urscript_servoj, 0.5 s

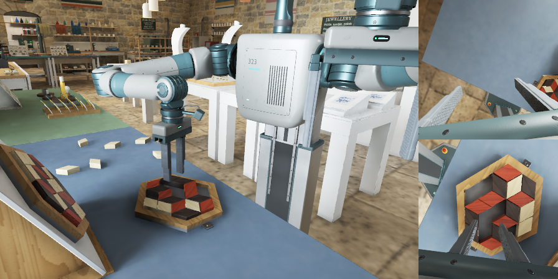R joints 79 34 -87 130 -100 93 -6, 443 -113 76, 0 1 -100, 98 19 0, 53. L joints 108 63 -83 112 -74 108 -105, 506 380 316, 0 0 -100, 40 -92 0, 128. Torso joints 729. Base. Camera 956 476 458, -71 -62 -33, -66 75 2
servoj([1.3744, 0.5954, -1.5227, 2.2649, -1.7437, 1.6210, -0.0980]) # right
rq_move(150) # right
servoj([1.8779, 1.1076, -1.4489, 1.9514, -1.2865, 1.8799, -1.8319]) # left
rq_move(0) # left
set_torso([0.729])
set_base([0.000, 0.000, 0.0000])

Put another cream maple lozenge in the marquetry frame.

servoj([1.3706, 0.9567, -1.5149, 2.3166, -1.7339, 1.5698, -0.2243]) # right
servoj([1.8768, 1.1083, -1.4496, 1.9514, -1.2880, 1.8794, -1.8328]) # left
set_base([0.000, 0.000, -0.0001])
